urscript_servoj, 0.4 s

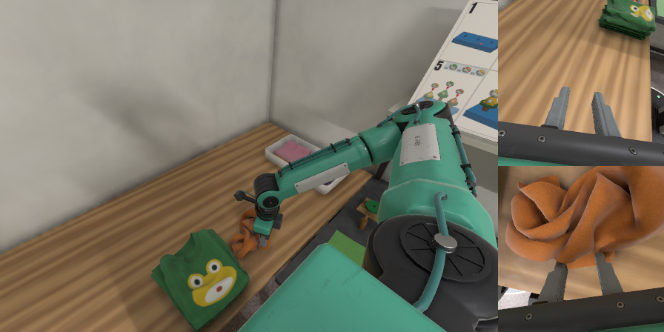R joints 80 76 -115 123 68 -63 26, 391 -387 788, -1 0 -100, 45 -89 0, 37. L joints 93 79 -116 103 147 -50 -90, 514 345 941, 14 -81 -57, -98 -18 1, 30. Torso joints 642. Base. Head -43 40. Camera 116 -58 1443, 56 -52 -65, -68 -73 0
servoj([1.3997, 1.3299, -2.0149, 2.1425, 1.1791, -1.1023, 0.4475]) # right
rq_move(169) # right
servoj([1.6316, 1.3839, -2.0169, 1.8059, 2.5707, -0.8662, -1.5656]) # left
rq_move(185) # left
set_torso([0.642])
set_base([0.000, 0.000, 0.0000])
set_head([-0.7510, 0.7013])

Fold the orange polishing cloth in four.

servoj([1.4423, 1.3088, -2.0976, 2.1244, 1.1654, -1.0566, 0.4569]) # right
servoj([1.6382, 1.3867, -2.0152, 1.8090, 2.5670, -0.8706, -1.5568]) # left
set_torso([0.639])
set_base([0.000, 0.000, 0.0002])
